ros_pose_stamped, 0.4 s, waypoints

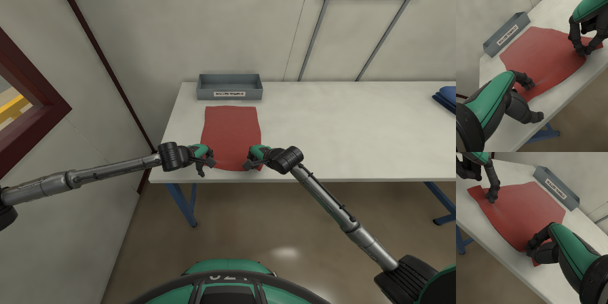R 479 -95 817, 6 12 -99, 96 25 9, 0, tips 14 43 124, 23 52 126, 5 57 124, -10 43 56, -22 42 51. L 473 85 825, 3 -12 -99, -97 26 -6, 63, tips 15 -8 125, 24 -86 125, 6 -85 125, -10 -40 66, -21 -39 59. Base. Head 0 46. Camera 114 0 1340, 64 0 -77, 0 -100 0
right_pose: {position: {x: 0.4785, y: -0.0948, z: 0.8167}, orientation: {x: -0.610, y: -0.789, z: -0.066, w: 0.011}}
right_gripper: {position: 0.0000}
right_thumb: {thumb_x: 0.0138, thumb_y: 0.0427, thumb_z: 0.1243}
right_index: {index_x: 0.0234, index_y: 0.0518, index_z: 0.1257}
right_middle: {middle_x: 0.0051, middle_y: 0.0567, middle_z: 0.1239}
right_ring: {ring_x: -0.0100, ring_y: 0.0432, ring_z: 0.0560}
right_little: {little_x: -0.0219, little_y: 0.0418, little_z: 0.0509}
left_pose: {position: {x: 0.4726, y: 0.0851, z: 0.8254}, orientation: {x: 0.607, y: -0.792, z: 0.055, w: 0.026}}
left_gripper: {position: 0.0629}
left_thumb: {thumb_x: 0.0152, thumb_y: -0.0076, thumb_z: 0.1249}
left_index: {index_x: 0.0240, index_y: -0.0856, index_z: 0.1255}
left_middle: {middle_x: 0.0062, middle_y: -0.0854, middle_z: 0.1252}
left_ring: {ring_x: -0.0099, ring_y: -0.0399, ring_z: 0.0659}
left_little: {little_x: -0.0211, little_y: -0.0394, little_z: 0.0593}
base: {forward: 0.0000, left: 0.0000, turn_left: 0.000}
head: {pan: -0.001, tilt: 0.799}

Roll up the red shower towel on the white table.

right_pose: {position: {x: 0.4787, y: -0.0949, z: 0.8158}, orientation: {x: -0.611, y: -0.789, z: -0.066, w: 0.011}}
right_thumb: {thumb_x: 0.0215, thumb_y: 0.0853, thumb_z: 0.0974}
right_index: {index_x: 0.0177, index_y: 0.0288, index_z: 0.1138}
right_middle: {middle_x: 0.0048, middle_y: 0.0382, middle_z: 0.1139}
right_ring: {ring_x: -0.0102, ring_y: 0.0431, ring_z: 0.0557}
right_little: {little_x: -0.0215, little_y: 0.0418, little_z: 0.0509}
left_pose: {position: {x: 0.4757, y: 0.0858, z: 0.8252}, orientation: {x: 0.609, y: -0.791, z: 0.031, w: 0.044}}
left_gripper: {position: 0.0628}
left_thumb: {thumb_x: 0.0153, thumb_y: -0.0077, thumb_z: 0.1249}
left_index: {index_x: 0.0239, index_y: -0.0859, index_z: 0.1255}
left_middle: {middle_x: 0.0058, middle_y: -0.0851, middle_z: 0.1249}
left_ring: {ring_x: -0.0100, ring_y: -0.0407, ring_z: 0.0657}
left_little: {little_x: -0.0208, little_y: -0.0394, little_z: 0.0595}
